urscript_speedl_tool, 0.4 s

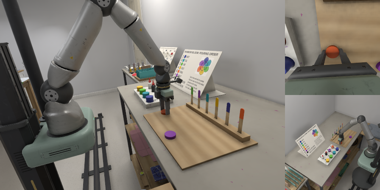R 77 360 749, 0 100 0, 35 0 -94, 44. Base. Camera 383, -4 33 94, 99 11 0

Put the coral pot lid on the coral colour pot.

speedl(in_tool([0.028, -0.068, -0.071, 0.00, 0.00, 0.00]), a=5)
rq_move(185)
set_base([0.000, 0.000, 0.000])
